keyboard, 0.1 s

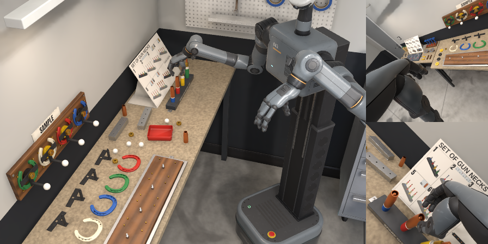R -75 1288 2061, -3 100 0, -99 -3 11, 32, tips 17 23 123, 26 71 125, 6 71 124, -13 41 66. L 280 887 1118, 0 100 0, 90 0 44, 96, tips 17 13 122, 29 -106 123, 6 -107 125, -18 -107 121. Base. Camera 2318, -2 63 78, 100 3 0

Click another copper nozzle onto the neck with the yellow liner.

R> d4 r8 s3 e4 x1
